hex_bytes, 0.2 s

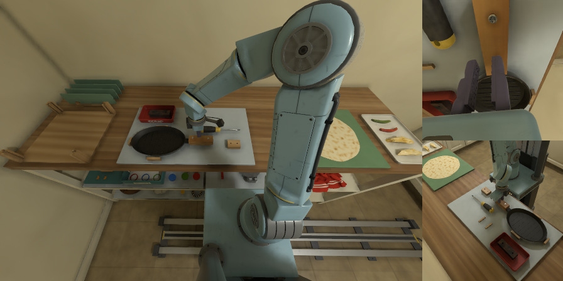R -54 502 370, -1 100 0, 11 0 -99, 18. Camera 590, 0 83 55, 100 0 0

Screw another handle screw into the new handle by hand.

7C37F47F38008042CCC19
